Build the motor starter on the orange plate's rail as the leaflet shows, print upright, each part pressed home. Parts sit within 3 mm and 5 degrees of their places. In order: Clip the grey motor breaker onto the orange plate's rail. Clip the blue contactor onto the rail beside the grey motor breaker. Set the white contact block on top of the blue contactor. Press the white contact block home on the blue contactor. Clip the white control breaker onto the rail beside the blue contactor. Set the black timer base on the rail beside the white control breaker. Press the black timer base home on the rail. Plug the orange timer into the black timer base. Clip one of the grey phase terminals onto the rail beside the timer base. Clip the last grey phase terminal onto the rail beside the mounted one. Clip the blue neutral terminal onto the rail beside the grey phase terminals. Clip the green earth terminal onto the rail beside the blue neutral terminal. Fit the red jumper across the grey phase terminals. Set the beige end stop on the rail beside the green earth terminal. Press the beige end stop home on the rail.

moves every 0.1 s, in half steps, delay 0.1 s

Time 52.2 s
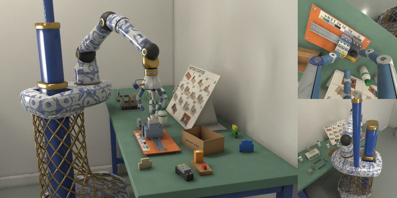C513 R502591589500600499480501598060t500470649i536521646m464520647e453497647

hold
hold
R500490500t500488500i494497501m506497500
R500482500t500482500i499500501m501500500
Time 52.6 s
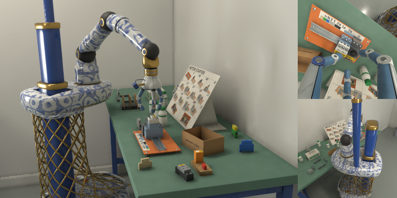C513 R501591589500600499480501598055t500477647i536521646m464520647e453497647

R500484500t500483500i501501500m499501500
hold
hold
hold
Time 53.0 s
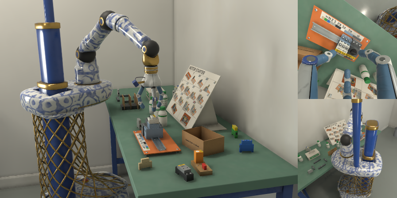C513 R501588589500600499480501598066t500459647i536520647m465520647e453496647

B500501500
B505508500
B512521501
B519535501
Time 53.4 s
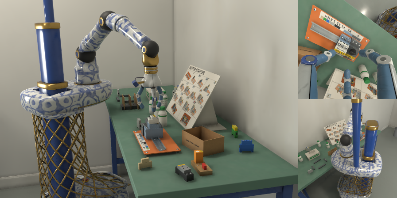C513 R501589591500600499480501598068t500458647i536521646m464521647e452496648

B522541502
B521539502
B516529501
B509515500
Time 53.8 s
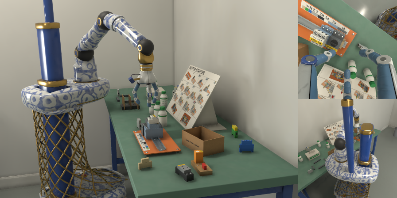C513 R496588610500600499480501598068t500458647i536521646m464521647e447496666

hold
hold
hold
hold
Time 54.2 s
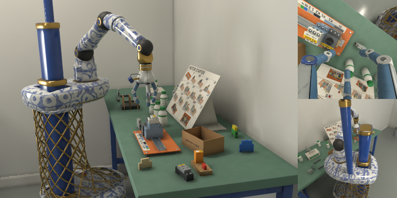C513 R495588611500600499480501598068t500458647i536521646m464521647e446496670

hold
hold
R506500522500508500500
R511500548500518500500
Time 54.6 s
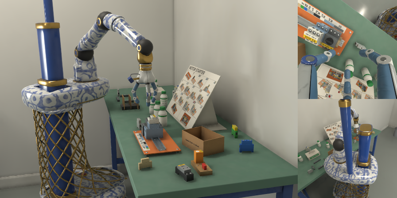C513 R495588612500600499480501598068t500458647i536521646m464521647e446496670

R519500573500528500500
R523500588500536500500
R529500606500542500500
R531500618500546500500
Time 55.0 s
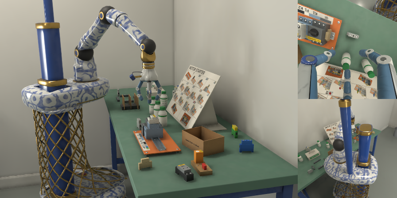C513 R500589628500600498503502600068t500458647i536521646m464521647e448489678

R531500623501546502500
R530500621503548501500
R532500620502548499500
R532500622500548500500
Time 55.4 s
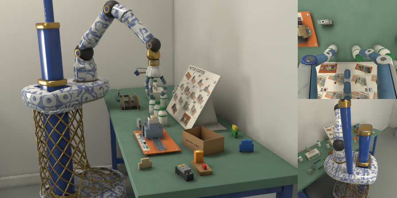C513 R506589654500600499537501593068t500458647i536521646m464521647e452481693

R531502623501548502500
R530502621503548501500
R532502620502548499500
R532502620500548500500
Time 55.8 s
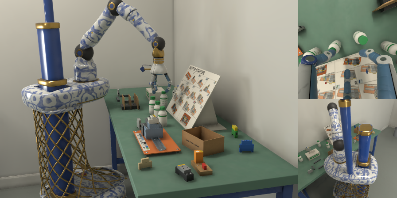C513 R513589680500600499567501574068t500458647i536521646m464521647e455477707

R532502622500548500500
R532500622502548499500
R530502621502548499500
R530504621502548499500
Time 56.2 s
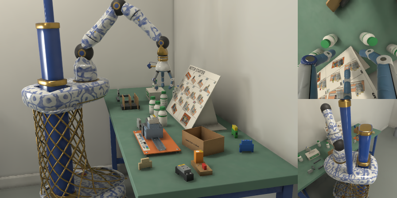C513 R520589706500600499589500546068t500458647i536521646m464521647e458477722

R532506620500550500500
R532508620500548500500
R532514620500548500500
R532516620502548499500
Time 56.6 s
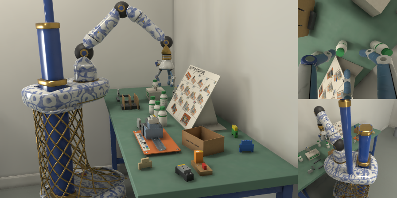C513 R527591732500600499599500513068t500458647i536521646m464521647e461480737

R532516620502548499500
R532514620502548499500
R532516620502548499500
R532516620499548498500
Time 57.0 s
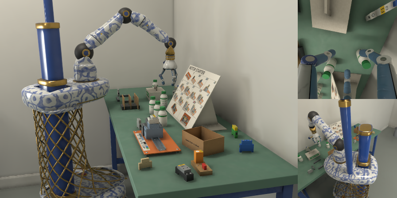C513 R534594757499600500597501477068t500458647i536521646m464521647e465488752

R532516617499548498500
R532516617501548497500
R528514604502542499500
R523512588502536499500
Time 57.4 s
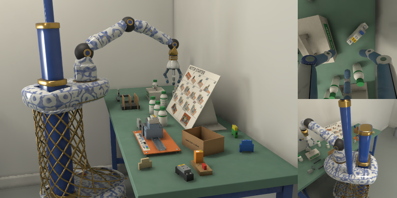C513 R541598783500600499584500445068t500458647i536521646m464521647e468502765

R519510569502528499500
R515508551501522497500
R508504527
R504500509
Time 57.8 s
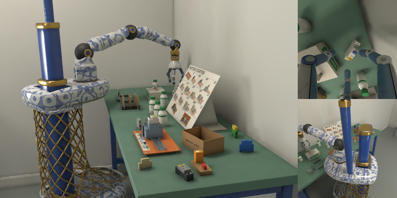C513 R544600795500600499573500431068t500458647i536521646m464521647e470514771

hold
hold
hold
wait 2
R499514503
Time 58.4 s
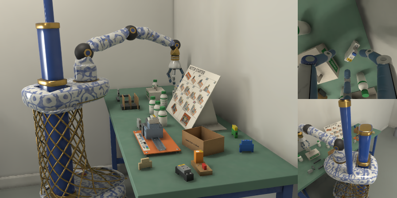C513 R545600797500600500572500430068t500458647i536521646m464521647e471515771

R500528504
R499538503
R500538500502502499500
R500530500
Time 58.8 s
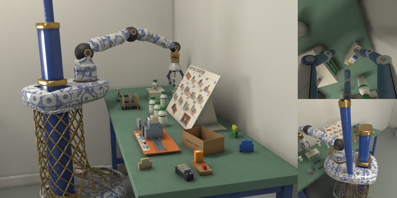C513 R545604797500600500572500430068t500458647i536521646m464521647e471518772

R500520500
R500510500
hold
hold
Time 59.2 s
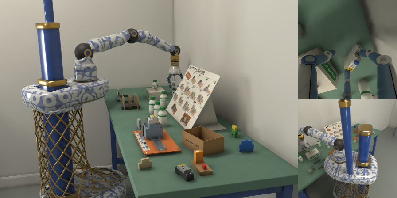C513 R545610797500600501571500430068t500458647i536521646m464521647e472520772

hold
hold
Rt500499500i491495500m508495500
hold
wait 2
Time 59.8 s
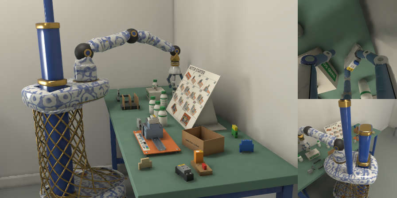C513 R545610797501600501571500430059t500457647i530517646m470517647e472520772

Ri497499500m503499500
Ri496498500m505498500
Ri495498500m507498499
Ri494498500m508498499
Ri493498499m509499498
Ri492499498m509499497
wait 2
R498478496500496500500
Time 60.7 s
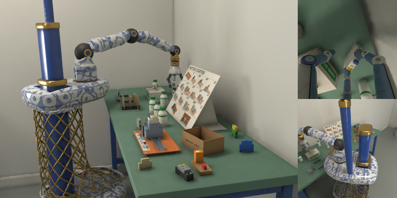C513 R545610797501600501571500430056t500457647i528515647m472516647e472520772

R494454487500490500500
R480446461500474500500
R467448434498456501500
R456448410498440501500
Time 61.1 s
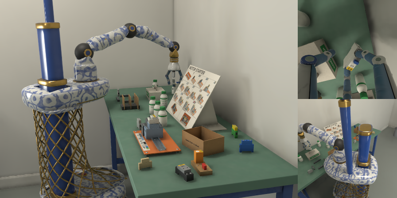C513 R542601792501600501580500440056t500457647i529516647m472516647e470511771

R450446397498432501500
R445446391498428501500
R445448391498426501500
R446450388499424503500
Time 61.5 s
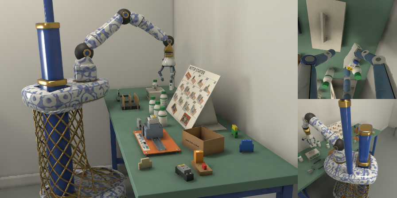C513 R533592773501600500598499479056t500457647i529516647m472516647e462490760

R446454388499424503500
R447458386499424503500
R445462387497424504500
R446470384496424502500
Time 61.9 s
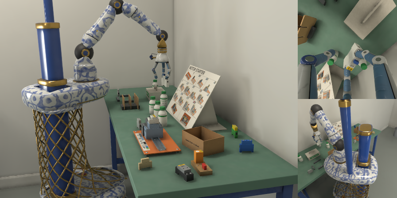C513 R520581747501600500592499540056t500457647i529516647m472515647e453474744

R445478382498422501500
R443486381499420503500
R443488381499420503500
R443490381499422503500
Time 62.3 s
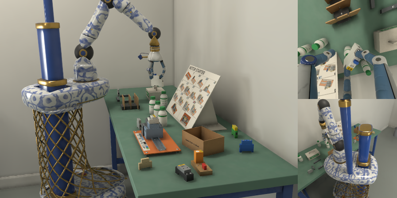C513 R507577722501600500555500584056t500457647i529516647m472516647e444466730

R445490382499424503500
R450490393498428501500
R454492407498436501500
R463494425498448501500
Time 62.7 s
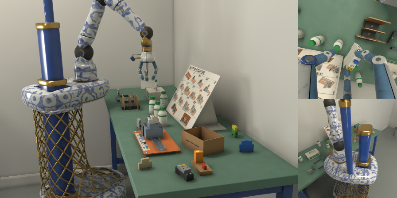C513 R496575699500600499504501600056t500457647i529516647m472515647e436463720

R474494444499462503500
R486496469499478503500
R495498489
hold
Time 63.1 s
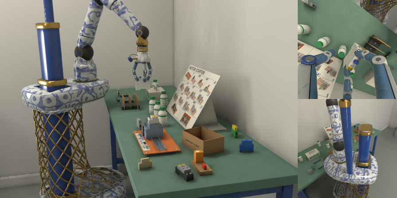C513 R491575689499600499481501598056t500457647i529516647m472515647e433462716

hold
B499499500
B498497500
B495494500
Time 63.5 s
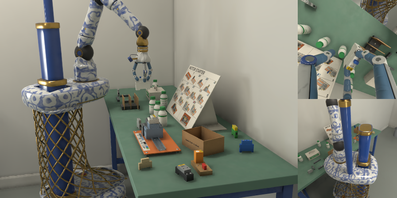C513 R491575688499600499480501598056t500457647i529516647m472515647e433462715

B493491500
B490487500
B488484500
B485481501
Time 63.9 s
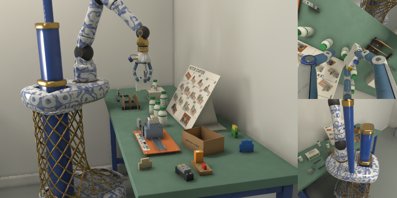C513 R492575684499600499480501598056t500457647i529516647m472515647e434462711

B483478501
B481476500
B479473500
B477471500
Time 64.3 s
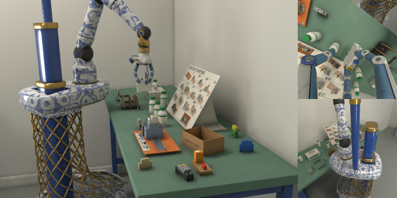C513 R494575671499600499480501598056t500457647i529516647m472515647e435462700

B475469501
B474467501
B473465501
B471463500
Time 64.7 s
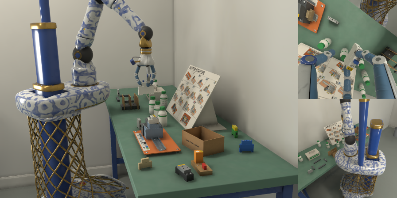C513 R496575654499600499480501598056t500457647i529516647m472515647e438462683

B470462500
B470462500
B470461501
B469461501
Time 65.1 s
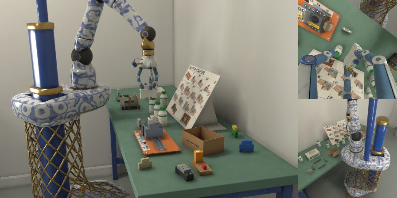C513 R499575634499600499480501598056t500457647i529516647m472515647e441462663

B469461501
B469461500
B470461500
B470462501
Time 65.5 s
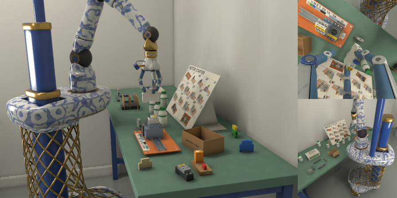C513 R502575613499600499480501598056t500457647i529516647m472515647e444462642

B471463501
B472465500
B474466500
B475468501
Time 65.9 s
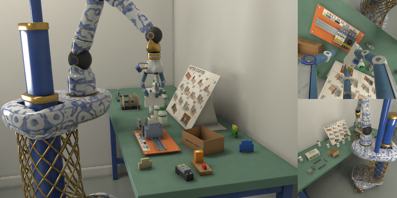C513 R505575593499600499480501598056t500457647i529516647m472515647e447462622

B476470501
B478472500
B480475500
B483477500
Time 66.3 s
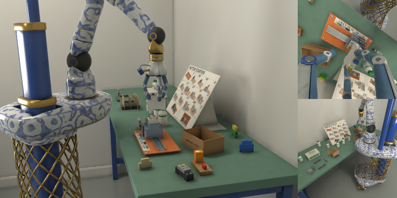C513 R508575578499600499480501598056t500457647i529516647m472515647e449462606

B485480501
B487483501
B489487500
B491490500
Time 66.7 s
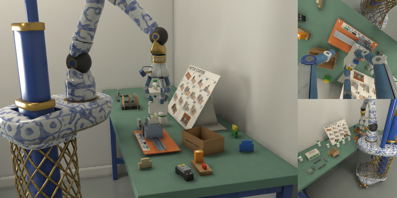C513 R509575568499600499479501598056t500457647i529516647m472515647e451462595

B494493500
B497495500
hold
hold
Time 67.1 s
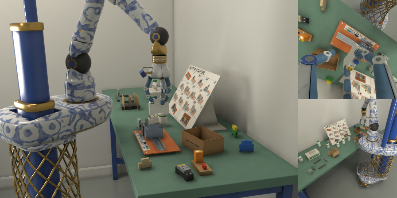C513 R510575564499600499479501598056t500457647i529516647m472515647e452462591

hold
hold
hold
R496516500
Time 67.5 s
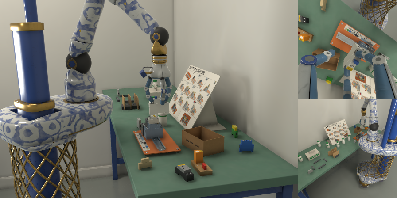C513 R510575564499600499479501598056t500457647i529516647m472515647e452462591

R492534502
R489550501
R487558501502500499500
R489552501
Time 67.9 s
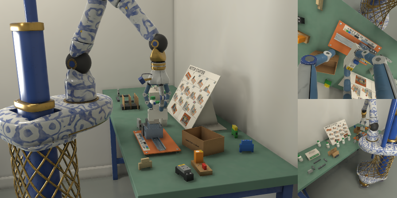C513 R508583564499600499479501598056t500457647i529516647m472515647e455464590

R492538502
R494520501
hold
hold
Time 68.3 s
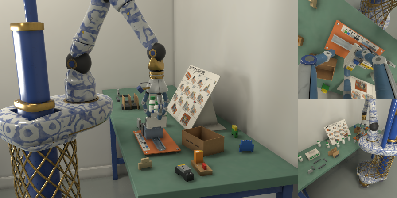C513 R507590565499600499479500598056t500457647i529516647m472515647e459466588

hold
hold
R501512506
R500526513
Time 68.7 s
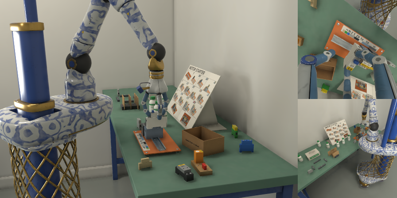C513 R507590565500600499479501598056t500457647i529516647m472515647e459466588

R498540519501502502500
R497544521504502503500
R497544521
R495536518
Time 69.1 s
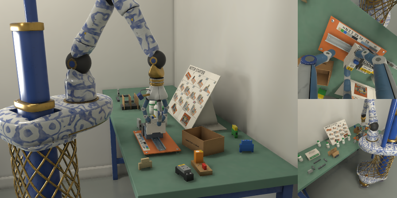C513 R506599569498600501480499598056t500457647i529516647m472515647e464469587

R497526512
R499518507
R500512504
R501508502
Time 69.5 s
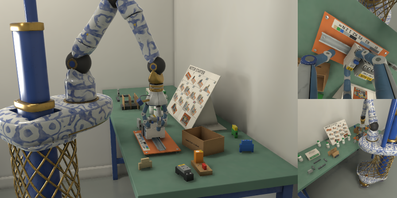C513 R506605571498600501480499598056t500457647i529516647m472515647e468472586

R500504500
R500504500
R500510500
R500514500
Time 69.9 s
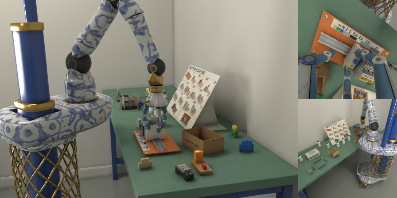C513 R506606571498600501480499598056t500457647i529516647m472516647e470473586

R500514500
R500518500i498501499m499501501
R500518500i496502499m498502502
R500522500i495502499m498504503
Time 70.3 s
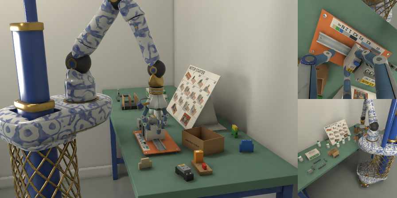C513 R506608571498600501480498598056t500457647i529515646m473515645e471474585

Ri493503500m497505504
Ri491503501m496505505
R500512500i489503502m497505505
R500506500
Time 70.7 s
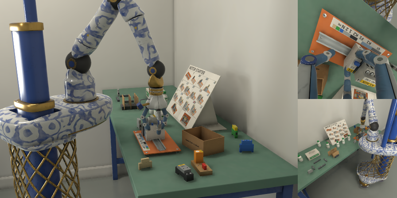C513 R506608571499600502480498598056t500457647i530516646m473516646e471474584

R500500500
R501496502
R501496502i499497496m501499497
Ri501496495m502498495
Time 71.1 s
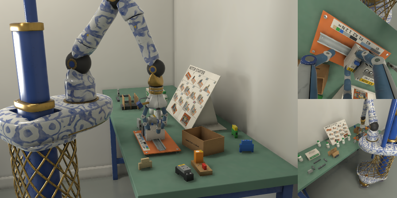C513 R506607571498600501480498598058t500457647i528518649m470518649e470473585

Ri503497495m500498495
Ri499497495m503497495
Ri496499497
R500500500i493500501m503499501
Ri491502505m503501505
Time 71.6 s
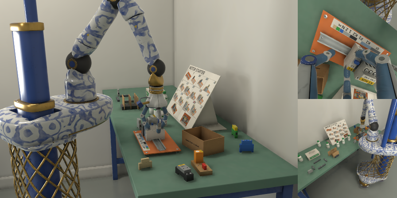C513 R506607571498600501480499598056t500457647i530514643m472515643e470473585

R500500500501500502500i485502504m508500505
Ri484503503m509500504
Ri485503501m508501502
Ri490502499m506500500
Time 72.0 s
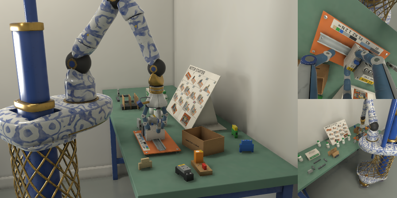C513 R506606571497600501480498598056t500457647i528516649m471516649e470473585

Ri497500498m502500499
Ri501499498m500500498
Rt500498500i501500498m499501498
Rt500497500i501501499m498501499
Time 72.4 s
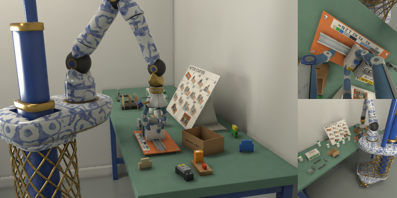C513 R506606571497600501480498598057t500457647i529516650m471516650e470473585

Rt500496500i502502500m497502500
Rt500494500i505504499m494504499
Rt500490500i514509498m487508499
Rt500486500i516510498m485509498
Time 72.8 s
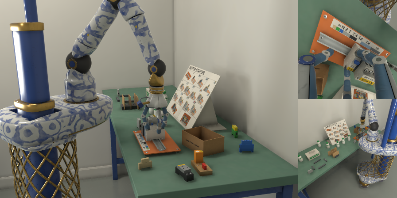C513 R506607571497600501480498598067t500451647i533519649m467519648e470473585

Rt500485500i516509499m485509499
Rt500491500i509506499
Rt500497499
Rt500502499
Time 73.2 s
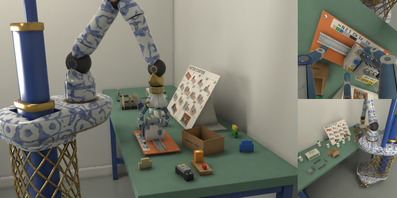C513 R506607571497600501480498598101t500437647i549528647m452527647e470473585

Rt500504500
R500496500t500504501
R500476500t500504501
R500454500t500503500
R501432497500504500500
